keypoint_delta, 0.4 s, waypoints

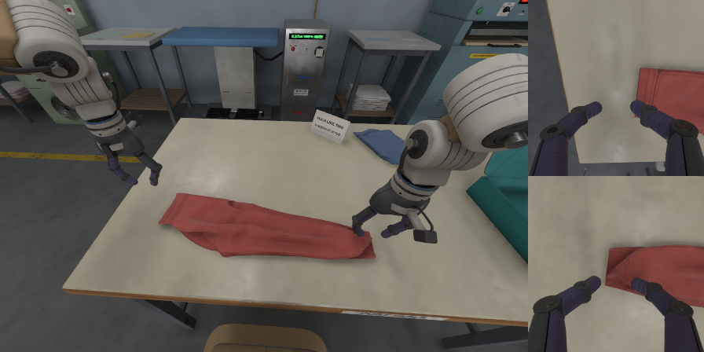R 242 398 217, 0 100 0, -100 0 6, 36, tips 0 -27 146, 0 26 146. L -301 358 337, 0 100 0, 100 0 -5, 34, tips 0 26 146, 0 -25 147. Base. Camera 454, 0 71 70, 100 0 0

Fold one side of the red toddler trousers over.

R497536502490503503490498503t500500500i500500500 L500500500505500500496500500t500500500i500500500 B500500500
